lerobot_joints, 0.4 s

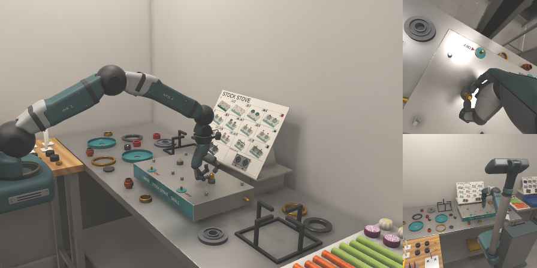R joints 12 55 65 60 -170, 697 -160 101, 56 -23 -80, -74 30 -60, 10, tips 17 30 107, 17 65 108, 7 43 74. Torso joints 684. Base. Camera -192 -1277 695, 57 77 -29, 80 -59 1
{"j1.pos": 12.3, "j2.pos": 55.1, "j3.pos": 65.0, "j4.pos": 59.8, "j5.pos": -169.8, "grip.pos": 10, "thumb_x.pos": 17.0, "thumb_y.pos": 29.6, "thumb_z.pos": 106.7, "index_x.pos": 17.4, "index_y.pos": 65.0, "index_z.pos": 107.9, "middle_x.pos": 6.5, "middle_y.pos": 43.1, "middle_z.pos": 73.8, "t1.pos": 684.4, "forward.pos": 0.0, "left.pos": 0.0, "turn_left.pos": 0.0}

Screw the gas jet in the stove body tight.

{"j1.pos": 12.3, "j2.pos": 55.7, "j3.pos": 64.5, "j4.pos": 59.8, "j5.pos": -169.9, "grip.pos": 7, "thumb_x.pos": 17.8, "thumb_y.pos": 33.5, "thumb_z.pos": 106.8, "index_x.pos": 17.4, "index_y.pos": 65.6, "index_z.pos": 107.3, "middle_x.pos": 6.5, "middle_y.pos": 43.7, "middle_z.pos": 73.3, "t1.pos": 684.3, "forward.pos": 0.0, "left.pos": 0.0, "turn_left.pos": 0.0}
